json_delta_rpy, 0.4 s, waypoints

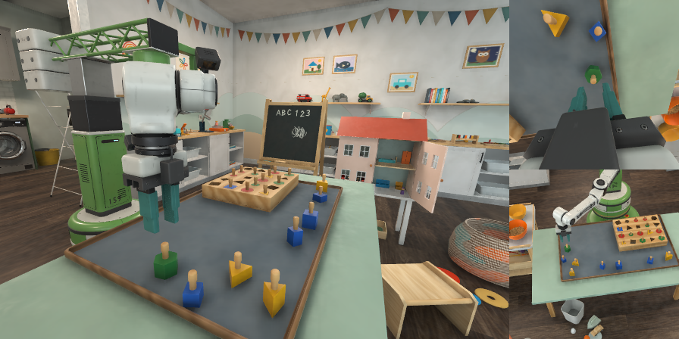R 843 -461 858, 0 0 -100, -5 -100 0, 32. Base. Camera 1152 -730 1050, -41 88 -24, 90 43 3

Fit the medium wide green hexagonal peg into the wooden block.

{"arm": {"position": {"x": 0.4, "y": 1.0, "z": -37.3}}}
